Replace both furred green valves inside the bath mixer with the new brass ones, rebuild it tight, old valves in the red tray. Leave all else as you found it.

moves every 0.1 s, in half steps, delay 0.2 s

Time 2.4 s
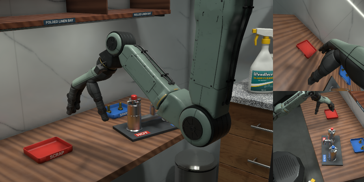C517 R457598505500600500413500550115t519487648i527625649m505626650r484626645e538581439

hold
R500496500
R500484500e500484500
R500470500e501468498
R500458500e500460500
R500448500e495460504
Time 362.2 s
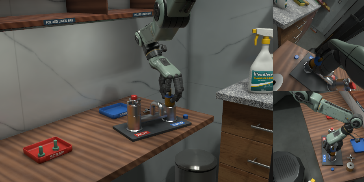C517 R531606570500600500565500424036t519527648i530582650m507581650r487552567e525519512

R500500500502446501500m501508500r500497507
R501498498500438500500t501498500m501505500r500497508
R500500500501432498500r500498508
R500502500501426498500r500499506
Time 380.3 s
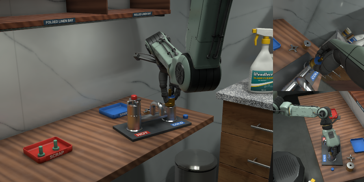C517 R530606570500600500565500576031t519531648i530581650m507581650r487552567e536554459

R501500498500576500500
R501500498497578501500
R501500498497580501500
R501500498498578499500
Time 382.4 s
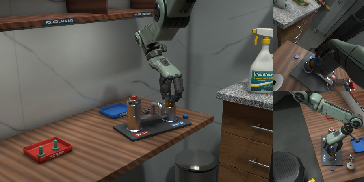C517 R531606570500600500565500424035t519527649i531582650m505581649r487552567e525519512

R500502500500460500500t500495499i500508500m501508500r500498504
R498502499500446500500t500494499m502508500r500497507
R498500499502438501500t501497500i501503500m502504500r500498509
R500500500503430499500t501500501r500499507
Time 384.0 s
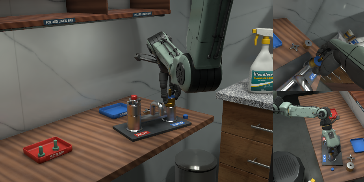C517 R531606570501600499550501586046t519523649i531589650m508589649r487549580e537554459

R500498500503444502500
R500500500502446501500
R502500501499446502500
R502500501499446502500
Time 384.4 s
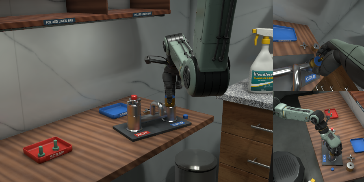C517 R530606570501600500508500600046t519523649i531589650m508589649r487549580e541555454

R499500502500446500500
R500500500500446500500
R500498500499442502500
R500500500499440502500
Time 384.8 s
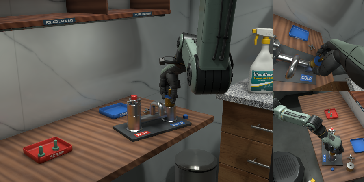C517 R530606570501600500467500594046t519523649i531589650m508589649r487549580e543555457

R502500501500438500500
R502500501500432500500
R502500501499428502500
R500500500499424502500
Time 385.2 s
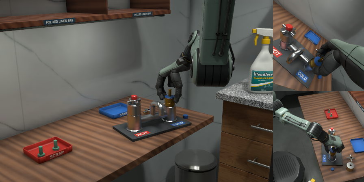C517 R530606570501600500427500569046t519523649i531589650m508589649r487549580e546552465

R500500500498422499500
R502498501498422499500
R500498500498422499500
R500500500498424499500
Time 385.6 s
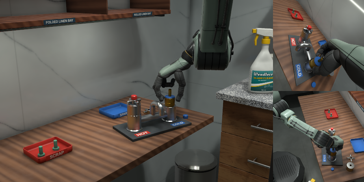C517 R530606570500600501401500517046t519523649i531589650m508589649r487549580e549545482

R500500500498426499500
R498498499498434499500
R500498500498442499500
R500498500498446499500
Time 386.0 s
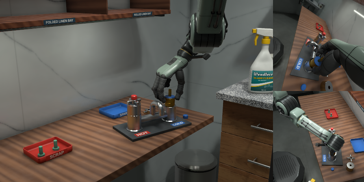C517 R531606570500600501408500460046t519523649i531589650m508589649r487549580e550532501

R500498500500456500500
R498498499500466500500
R500498500499474497500
R500498500499484497500
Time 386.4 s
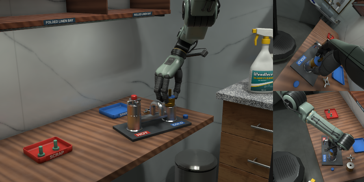C517 R531606570499600500429500429046t519523649i531589650m508589649r487549580e546518514

R500500500500494500500
hold
hold
Rt500501500i500498500m500499500
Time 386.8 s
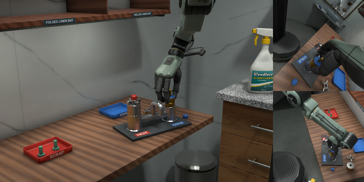C517 R531606570500600500437500422046t519523649i531589650m508589649r487549580e545510520

R498500499500502500500t500505500i500495500m500496500
Ri500495500
Rt500505500i500495500m500496500
R500498500500502500500t500499500i500495500m500496500
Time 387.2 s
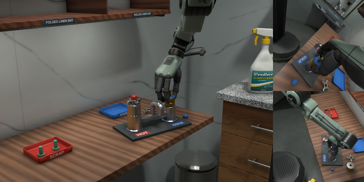C517 R530606570500600500436500423041t520526649i531585650m508586649r487549580e545511520

Rt500499500i500495500m500496500
Ri500500499m500496501
R500500500500504500500i500501500m500496501
R502500501500516500500t500502500i500499500m501500500
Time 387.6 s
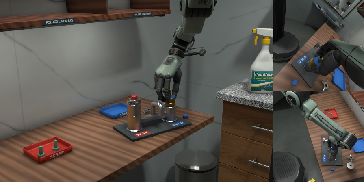C517 R530606570500600500435500424037t519526649i531581650m508582650r487549580e545512519

R502500501500528500500t502521495i499488498m500492496r500500498
R501500498500538500500t504540486i497479493m499482491r500500496
R501500498500548500500t506550478i496474490m498475488
R500500500500556500500t506542484i497478493m499479491r500500496
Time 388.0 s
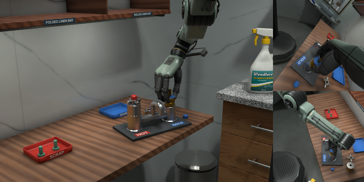C517 R530606570500600500424500434033t519528648i531580650m509581650r487549579e546518515

R500500500502564501500t506543483i498477492m499478491r500500497
R500500500502568501500t505538486i498479493m499481492r500500497
R500500500500572500500t506541484i497478492m499479491r500501497
R500500500500578500500t507546481i496476491m499477490r500501497
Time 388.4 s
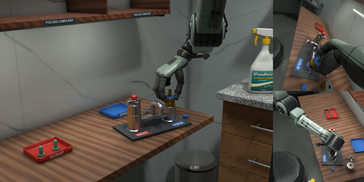C517 R531606570500600500403500474031t518530648i532580650m508581650r487549574e550532501

R499500497503580499500t508550477i495473490m499475488r500501497
R499500497503580499500r500501497
R500500500500578500500i496473490r500501497
R500500500500574500500m502476489
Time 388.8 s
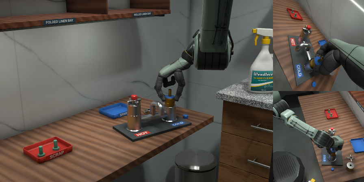C517 R531606570500600500406500533030t518530648i531580650m506580649r487550570e549545482

R500500500501572498500
R498500499501568498500
R498500499501562498500
R498500499501558498500
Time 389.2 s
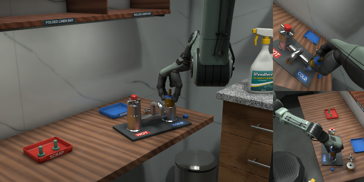C517 R531606570500600499439500579030t517531648i533579650m509580649r487551568e546552465

R498500499500556500500
R500500500500556500500t511549477r500501500
R500500500499556497500
R498500499499554497500
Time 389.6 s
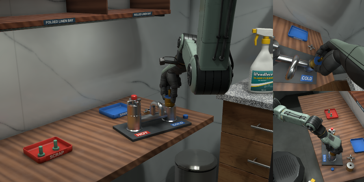C517 R531606570499600500479500598030t516531648i533579650m509581649r487551568e543555456

R498500499500554500500t512549477i494473489
R500500500500556500500
R497500501498556499500
R497500501498558499500
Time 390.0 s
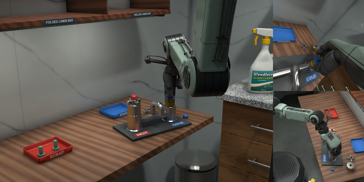C517 R531606570499600501522500598030t518531648i533579650m509580649r487552568e541555454

R497500501498562499500
R497500501498564499500
R499500502498568499500
R499500502498574499500
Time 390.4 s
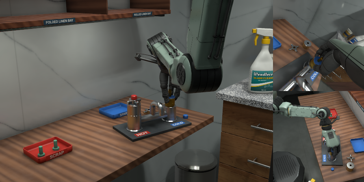C517 R531606570499600501563500578030t518531648i533579650m509580649r487552568e537554459

R499500502498578499500
R499500502497578501500
R499500502497580501500t512550477i494472489
R499500502497580501500
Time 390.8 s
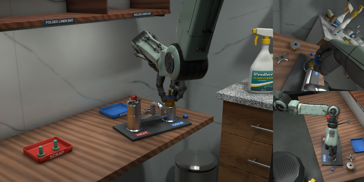C517 R531606570500600501595500531030t518531648i533579650m509580649r487552568e531550471

R499500502497572501500
R499500502497554501500
R500498500497542501500
R500498500497538501500
